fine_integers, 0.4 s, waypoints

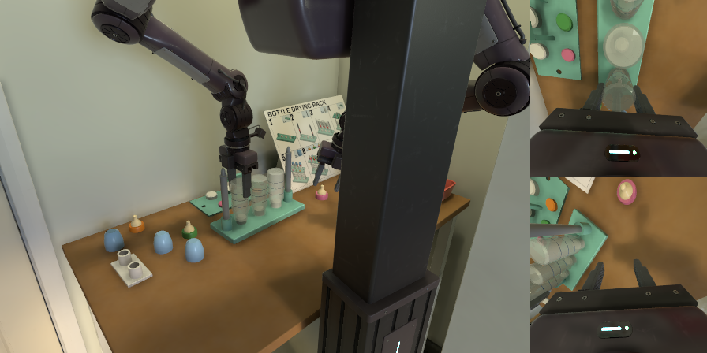R 283 -208 116, 24 17 -96, -55 -79 -28, 53. L 367 32 125, 0 0 -100, -98 -22 0, 51. Base. Camera -421 394 556, 79 -45 -41, -50 -87 -1
28251,-20784,11638,-27517,8925,-2687,5347,36675,3195,12488,-24502,19627,28,5093,0,0,0

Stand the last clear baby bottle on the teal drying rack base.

28255,-20768,11640,-27516,8923,-2692,5347,36703,3185,11466,-24500,19629,17,4129,-20,17,-2
